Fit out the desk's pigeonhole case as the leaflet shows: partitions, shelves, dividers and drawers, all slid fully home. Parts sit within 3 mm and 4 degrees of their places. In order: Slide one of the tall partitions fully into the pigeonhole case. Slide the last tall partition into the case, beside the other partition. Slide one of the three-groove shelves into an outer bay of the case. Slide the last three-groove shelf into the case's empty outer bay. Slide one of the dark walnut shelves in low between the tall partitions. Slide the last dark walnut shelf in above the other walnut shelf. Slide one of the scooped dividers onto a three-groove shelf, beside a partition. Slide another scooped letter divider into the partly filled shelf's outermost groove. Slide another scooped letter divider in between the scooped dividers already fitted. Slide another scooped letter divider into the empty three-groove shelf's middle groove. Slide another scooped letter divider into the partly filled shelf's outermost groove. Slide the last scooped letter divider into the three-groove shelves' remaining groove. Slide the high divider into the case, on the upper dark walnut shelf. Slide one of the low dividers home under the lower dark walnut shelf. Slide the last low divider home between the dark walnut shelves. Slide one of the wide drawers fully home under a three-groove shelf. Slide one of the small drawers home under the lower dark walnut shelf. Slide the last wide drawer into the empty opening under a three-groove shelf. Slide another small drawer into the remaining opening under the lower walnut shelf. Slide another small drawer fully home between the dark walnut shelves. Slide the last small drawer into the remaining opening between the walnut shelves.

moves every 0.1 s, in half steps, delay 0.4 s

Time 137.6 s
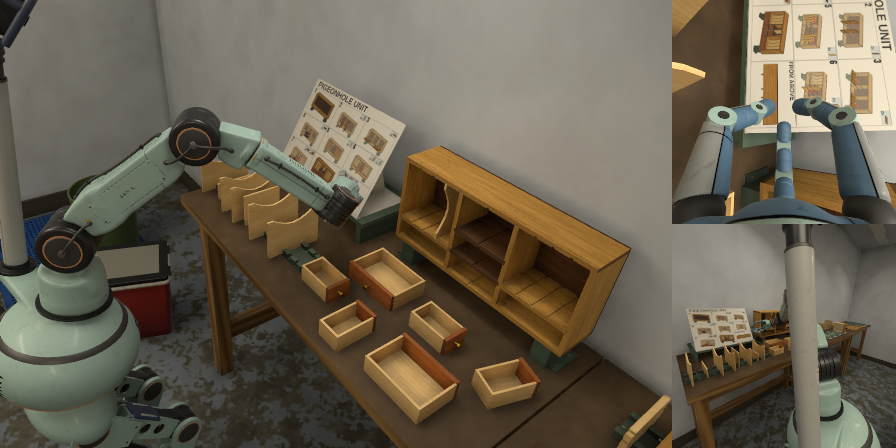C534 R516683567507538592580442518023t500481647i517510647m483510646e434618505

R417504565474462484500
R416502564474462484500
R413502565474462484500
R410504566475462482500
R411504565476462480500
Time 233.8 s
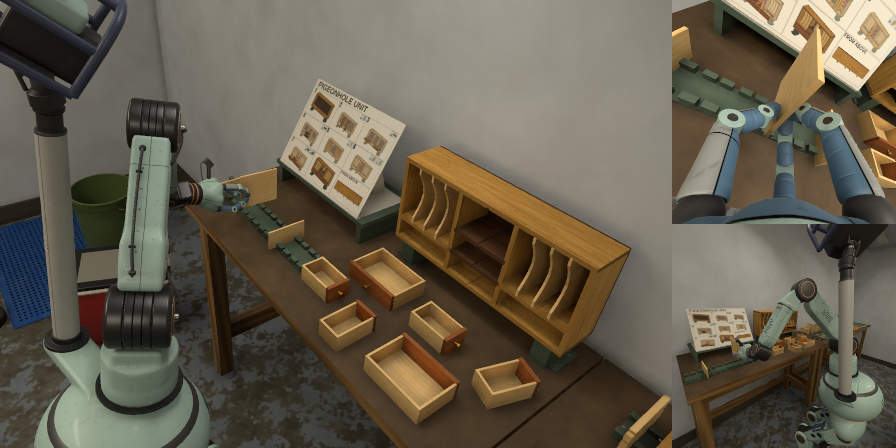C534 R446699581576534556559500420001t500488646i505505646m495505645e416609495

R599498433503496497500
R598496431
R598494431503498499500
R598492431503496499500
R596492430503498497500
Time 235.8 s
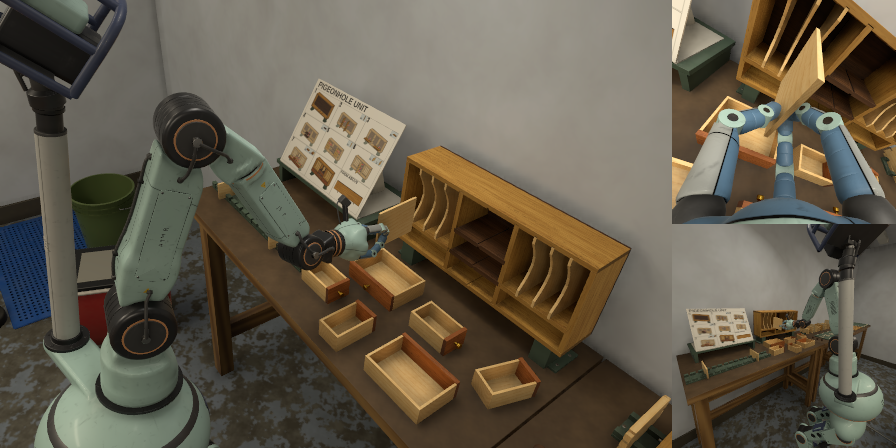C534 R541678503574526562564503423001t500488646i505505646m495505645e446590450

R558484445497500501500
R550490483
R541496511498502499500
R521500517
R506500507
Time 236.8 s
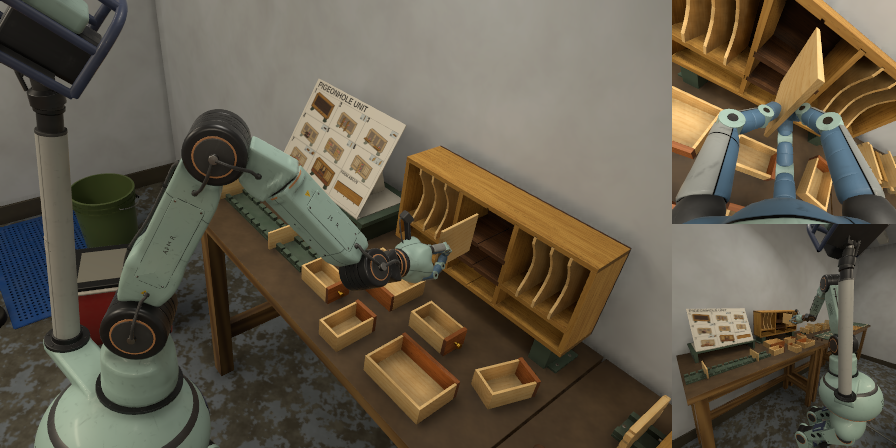C534 R569671478573530561564501423001t500488646i505505646m495505645e458594444

R511494511500504500500
R511494511498504499500
R510496508
R508496507500502500500
R507498505
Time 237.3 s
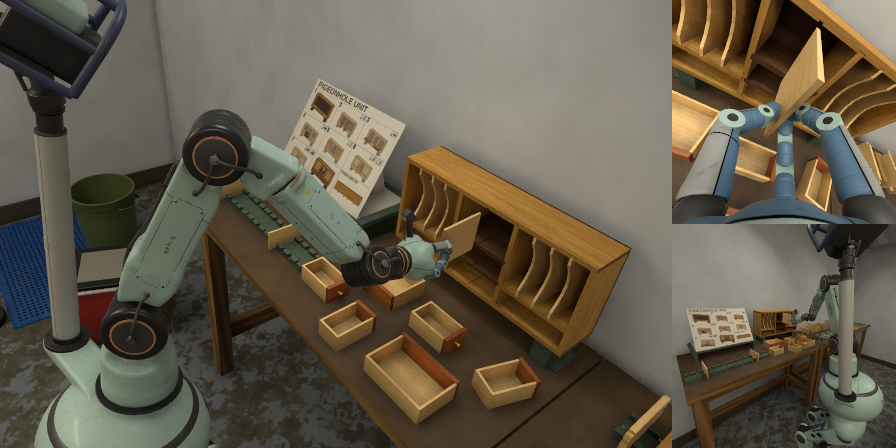C534 R570670480574530560563501422001t500488646i505505646m495505645e458594444

hold
hold
hold
R502500501
hold
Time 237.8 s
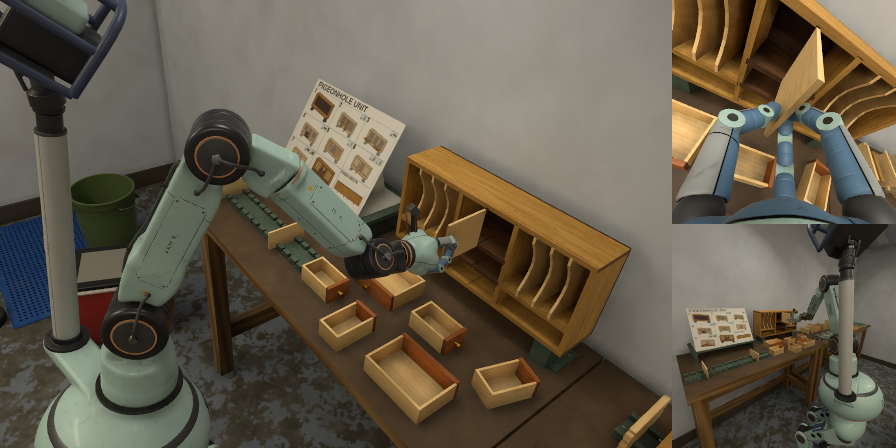C534 R573669482576530558561500421001t500488646i505505646m495505645e458594445

R507500505
R512500509
R513500509
R512498509
R512500509
hold
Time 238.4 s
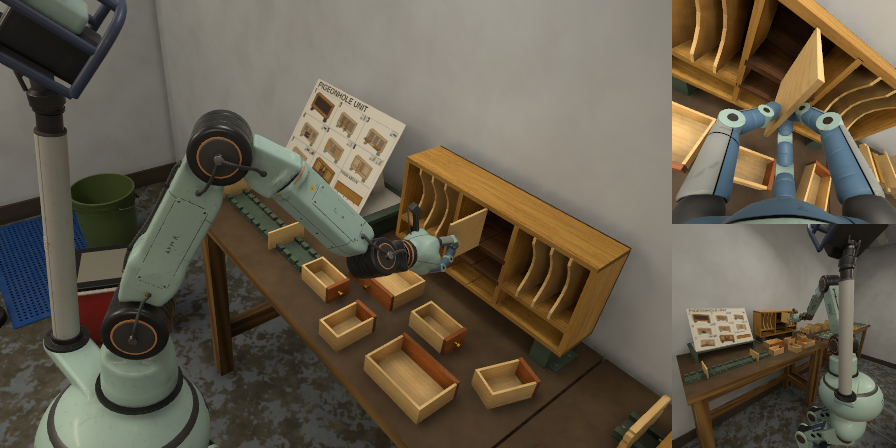C534 R574669483576530558561500421001t500488646i505505646m495505645e459595445

hold
R498506499
R488506491
R480502486
R477498482
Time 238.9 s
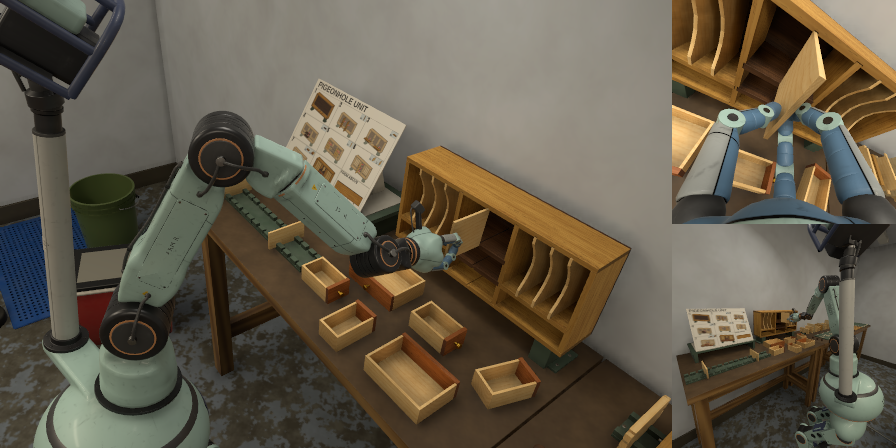C534 R575668483576530558561500421001t500489646i505505646m495505645e460595445

R485498490
hold
R500500500
hold
R500500500
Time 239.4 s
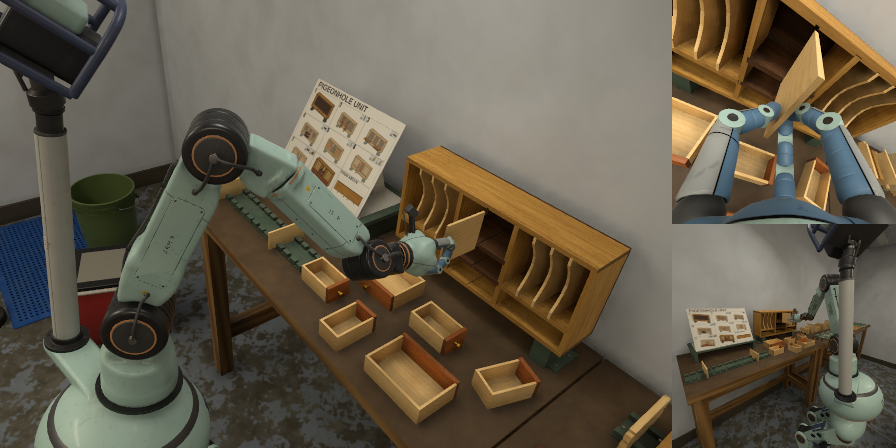C534 R571669480576530558561500421001t500488646i505505646m495505645e457594445

R504500501501500498500
R505500504
R505502504501500496500
R505502504
R507500505503500497500
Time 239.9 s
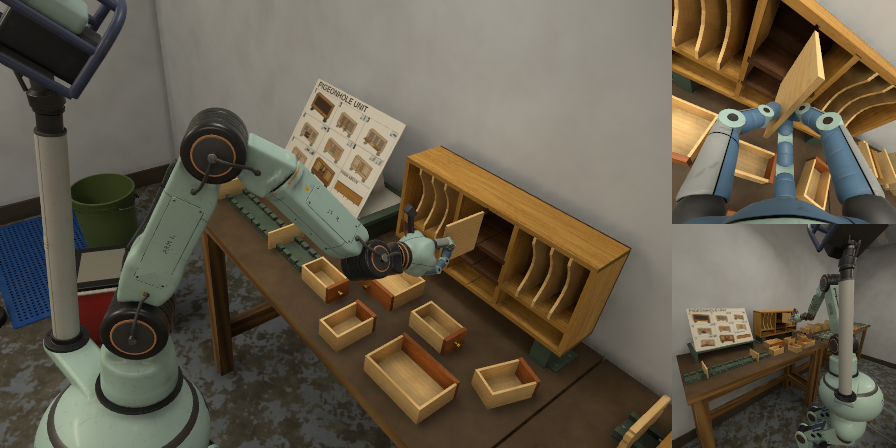C534 R571669480576530558561500421001t500488646i505505646m495505645e457594445

R505500504
R503502503501500498500
R504500501
hold
hold
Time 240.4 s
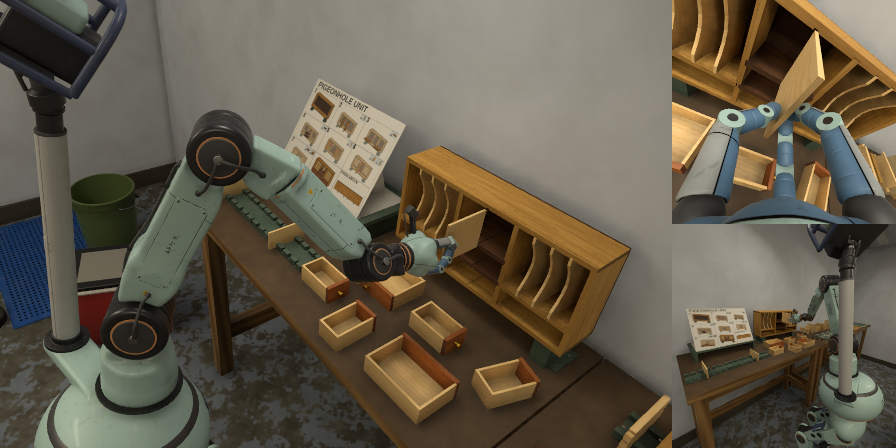C534 R573669482576527559561500421001t500488646i505505646m495505645e459595445

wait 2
R501500503
R506500507
R512500509
R513498509
R512500509
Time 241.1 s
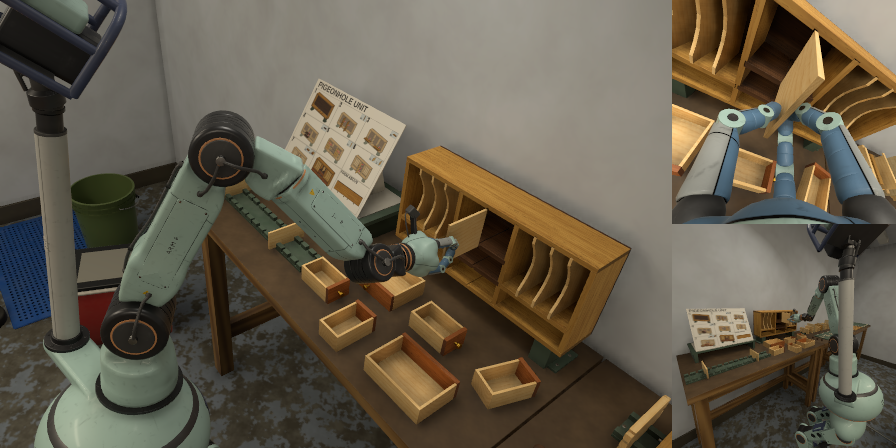C534 R573669482577526559561499421001t500488646i505505646m495505645e460595445

R507500505
hold
hold
hold
R516500513
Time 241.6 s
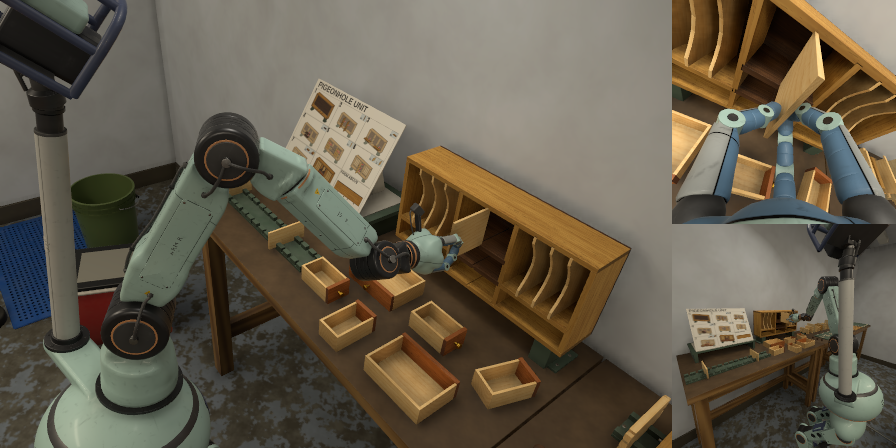C534 R576669484577526559561499421001t500488646i505505646m495505645e461596446

R533500526
R543500532
R545500533
R546500535
R546500535
R543500532
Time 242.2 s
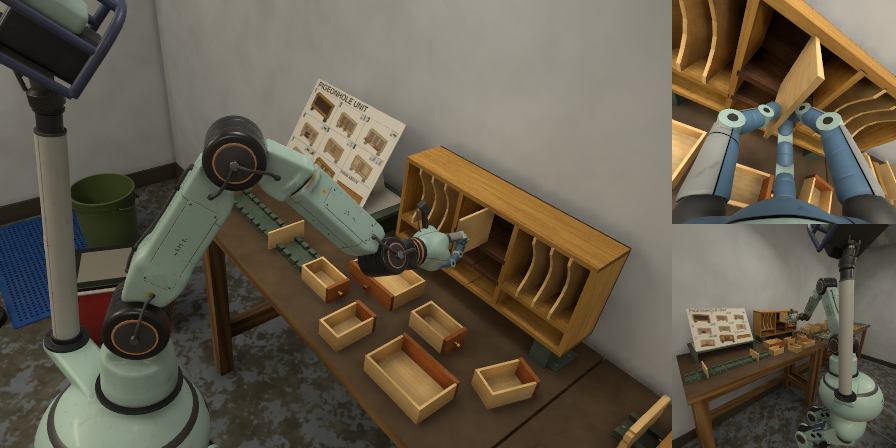C534 R581669488576526559561499421001t500488646i505505646m495505645e464598447

R539500528
R530498522
R520500514
R515500510
R512500509
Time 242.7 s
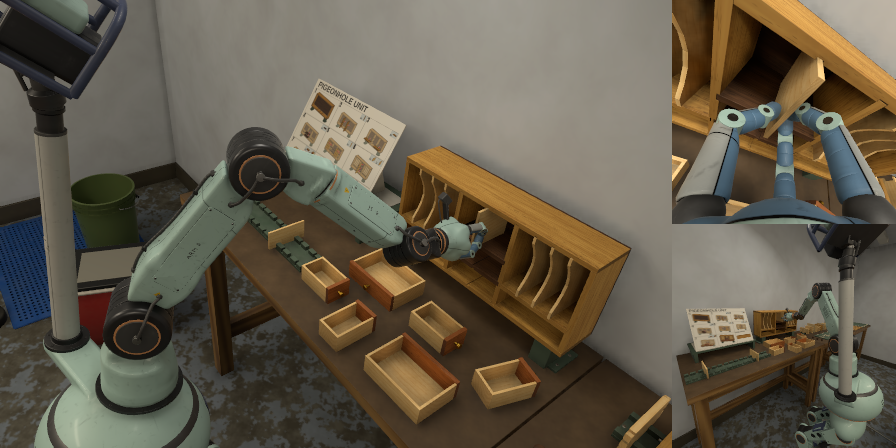C534 R594669497576527559561499421001t500489646i505505646m495505645e473604450

R506498507
hold
R502500501
hold
hold
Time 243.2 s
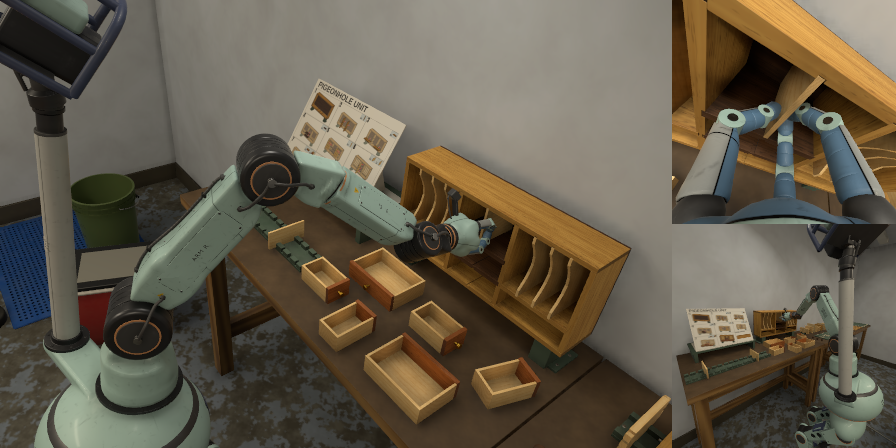C534 R599669501577526559561499421001t500489646i505505646m495505645e477608452

hold
R500500500t500514493i484489489m516490489
Rt500505498i494496497m506496497
Rt500499500i501500500m499500500
Rt500497500i503501500m497501500
Rt500495499i504502499m496502499
Rt500494499i508503500m493503500
Ri508503500m492503501
Rt500499500m494502501
R497500497
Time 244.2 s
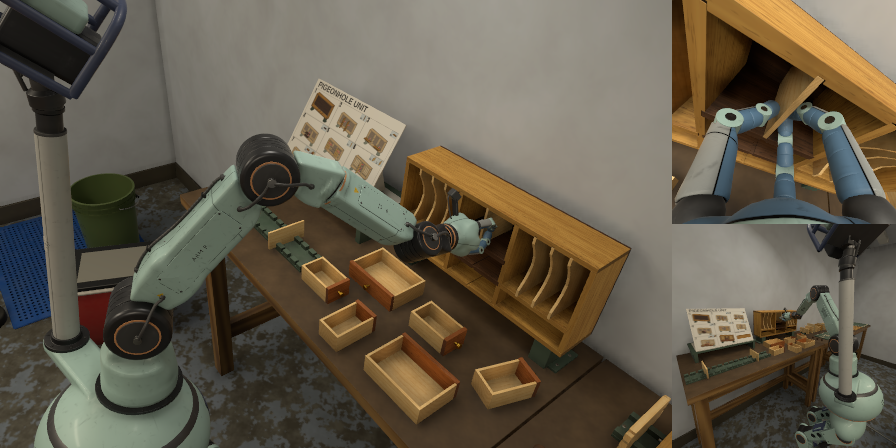C534 R599669500577526559561499421007t500485647i508506647m493506646e477608452

R480500484i501500500
R458500471t500499500i501501500m498501500
R431508478
R413520497499502502500
R406532526498502506500
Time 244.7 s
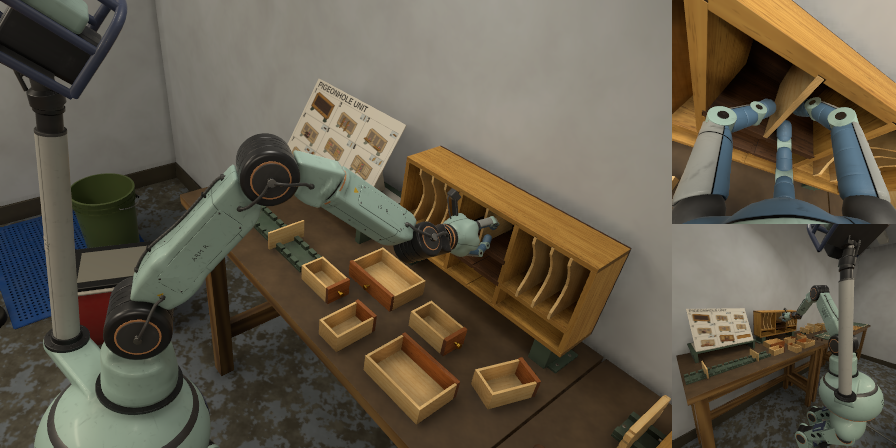C534 R598669500577526559561499421020t500481646i516509646m485509646e476608452

R403540551497502507500
R402542559497502507500
R399542555497502507500
R396540552497502507500
R394538551497502507500
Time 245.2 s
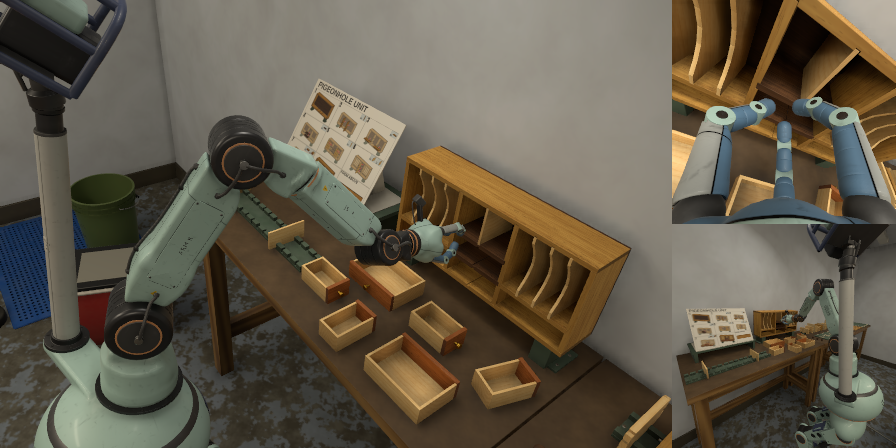C534 R577674500577528558560500420023t500480646i516510646m483510646e465599451

R395536550496502509500
R394536547496500509500
R394536542497500507500
R394534541495500507500
R392532540495500507500
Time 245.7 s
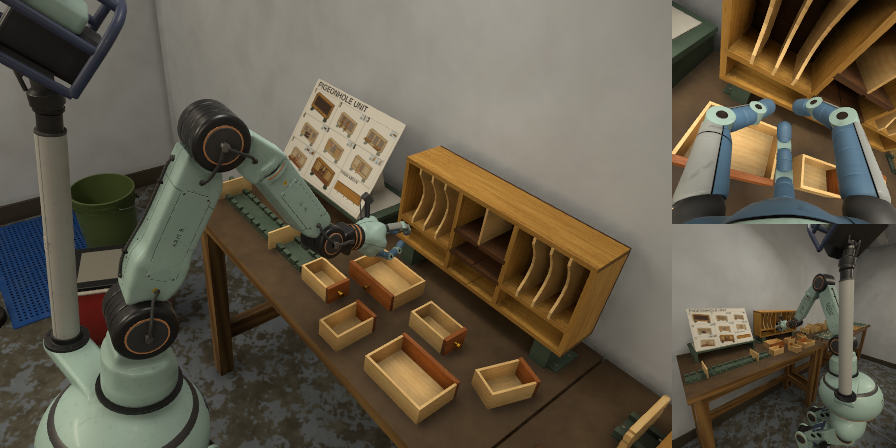C534 R548685515576535555558502418023t500480646i516510646m483510646e454595456

R391532537495500507500
R388530534495500507500
R387528531493500506500
R387526531493500506500
R389528532493498508500
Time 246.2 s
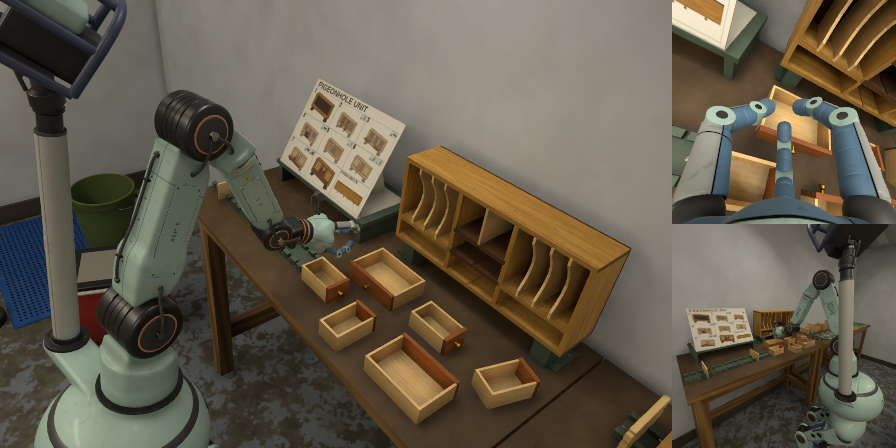C534 R518695527574542553557503418023t500480646i516510646m483510646e445593461

R390530535493498508500
R391532537493498508500
R397534539493498508500
R406534539493496508500
R426528529495496507500
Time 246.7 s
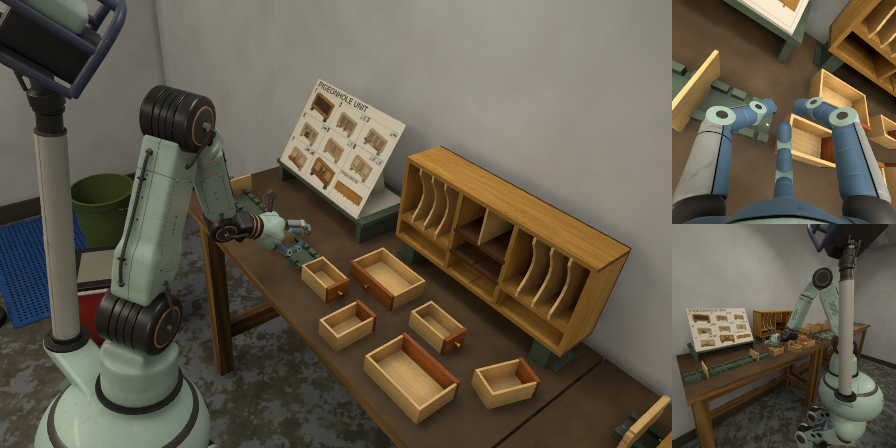C534 R487703536571549550557501418023t500480646i516510646m483510646e437593467

R448520518496498505500
R472510511
R492504503
hold
hold
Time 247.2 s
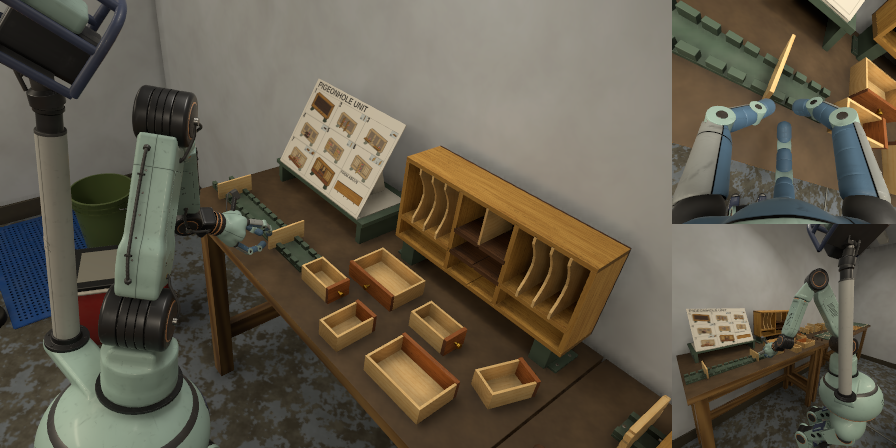C534 R462712546567556548559500419023t500480646i516510646m483510646e428597478

R518508515
R532518529499500502500
R535522531
R530520527
R524520520
